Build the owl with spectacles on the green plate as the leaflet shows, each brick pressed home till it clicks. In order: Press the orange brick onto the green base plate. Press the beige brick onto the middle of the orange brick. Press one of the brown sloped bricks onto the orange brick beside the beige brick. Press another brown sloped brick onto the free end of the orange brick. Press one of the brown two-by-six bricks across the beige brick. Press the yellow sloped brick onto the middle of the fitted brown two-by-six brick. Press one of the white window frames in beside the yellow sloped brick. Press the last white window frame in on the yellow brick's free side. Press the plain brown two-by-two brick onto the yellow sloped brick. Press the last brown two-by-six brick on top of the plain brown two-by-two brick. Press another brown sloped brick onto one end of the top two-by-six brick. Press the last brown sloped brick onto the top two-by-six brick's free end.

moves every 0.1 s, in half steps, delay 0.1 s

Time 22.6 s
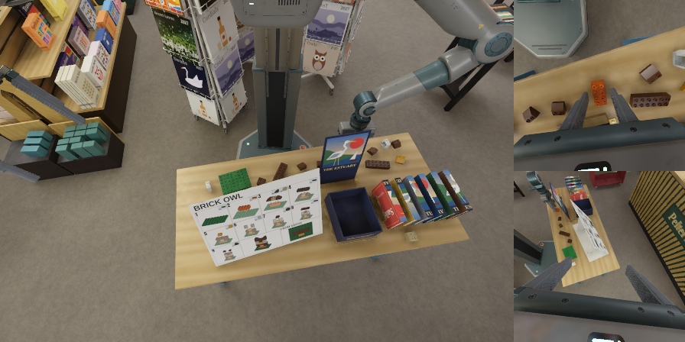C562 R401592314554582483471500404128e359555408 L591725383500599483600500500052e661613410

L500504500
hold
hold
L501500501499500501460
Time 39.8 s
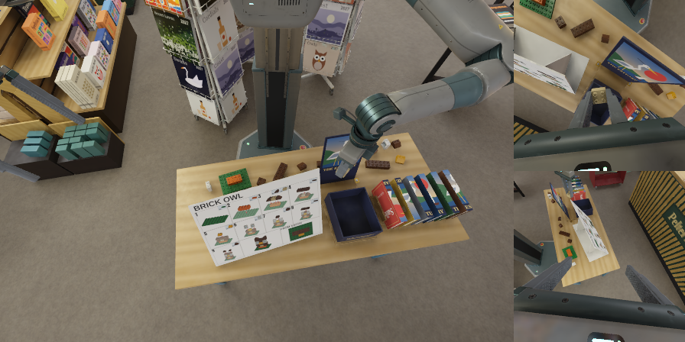C562 R401592314554582483471500404128e358555409 L556668344500600500579500561031e638601366

L355498595503594500500
L350510583501596501500
L347526569501598501500
L346540556501598501500
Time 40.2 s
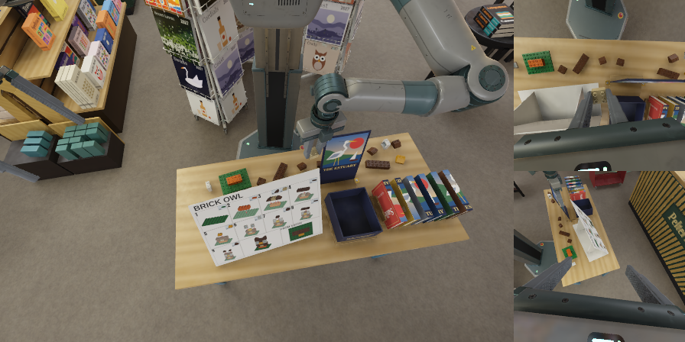C562 R401592314554582483471500404128e358555409 L535669357500600501598499518031e616607355

L345554541500598500500
L348566526499596501500
L351576515499592501500
L356584505500590503500
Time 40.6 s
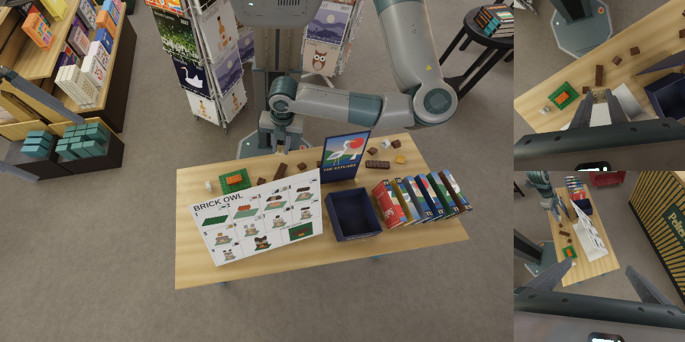C562 R401592314555582483471500404128e358555409 L506680363502600502591499458031e589611349

L360592496498588504500
L363598487498586504500
L367602483498582504500
L373604480498576504500
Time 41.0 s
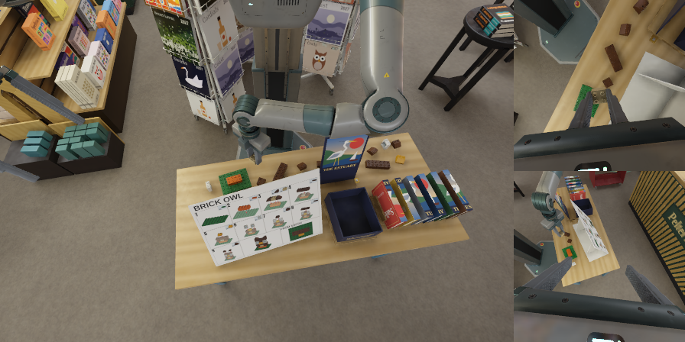C562 R401592314554582483471500404128e358555409 L483696362502600501560500420031e565614349

L393598481498564504500
L420586483497550503500
L451566489497532503500
L477544494
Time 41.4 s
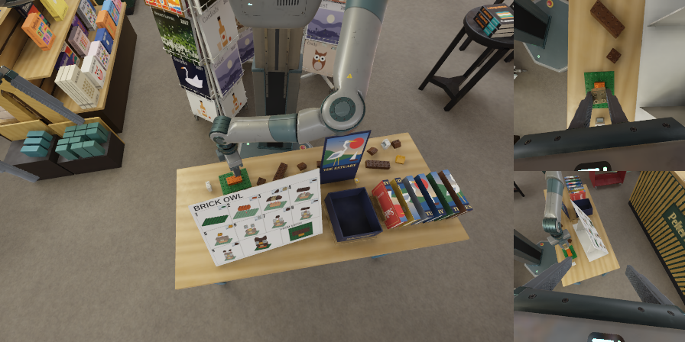C562 R400592314555582483471500404128e358555409 L469709359501600501533500406031e548616354

L493524496
L500512500
L503504500
hold
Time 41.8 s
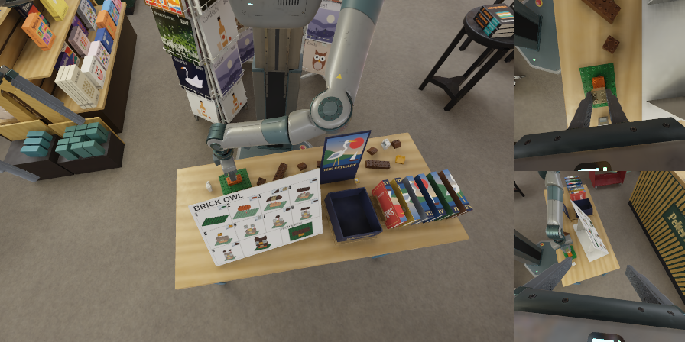C562 R401592314554582483471500404128e358555409 L467714358500600500529500404031e547618355

hold
hold
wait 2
L504498502
L506498503
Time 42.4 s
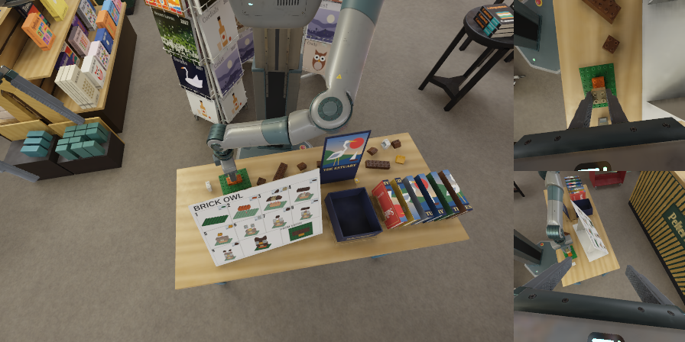C562 R401592314555582483471500404128e358555409 L467714358500600500529500404031e547618355

hold
L504498502
hold
hold
L501506501
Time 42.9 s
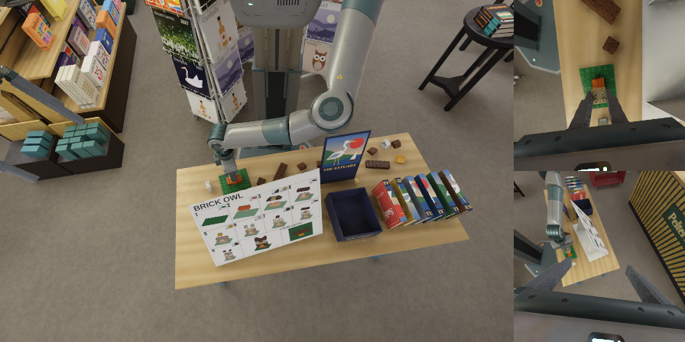C562 R401592314555582483471500404128e358555409 L467714358500600500529500404031e547618355

L503514503
L503520503
L503520503
L501518501
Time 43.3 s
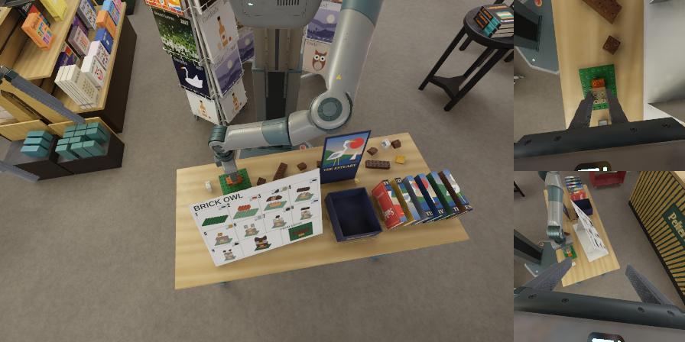C562 R401592314555582483471500404128e358555409 L467717358501600500529500404031e547619356

L503516500
L503512500
L503512500
L501514501e497514511
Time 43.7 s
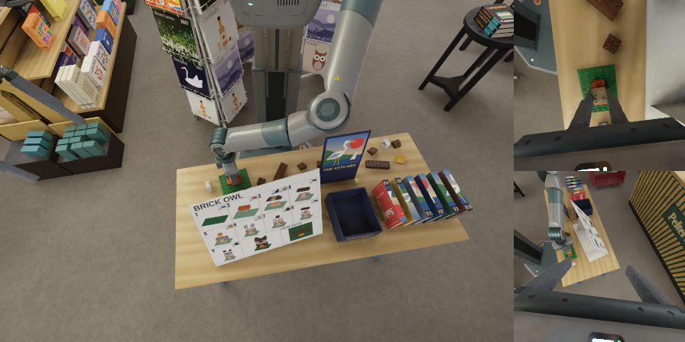C562 R401592314555582483471500404128e358555409 L467719358500600500529500404031e546620357

L501518501
L503524503
L503528503
hold
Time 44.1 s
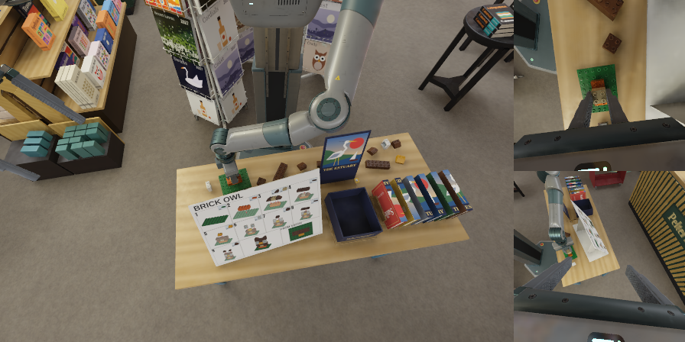C562 R401591315554582483471500404128e359555408 L467720358500600500529500404031e546621357

L503526503
L503516503
L503508503
L503504503
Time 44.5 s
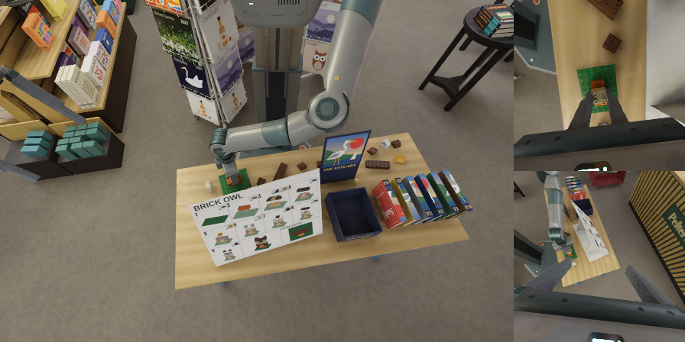C562 R401592314555582483471500404128e359555408 L467720358501600500529500404031e546621357

hold
hold
hold
hold
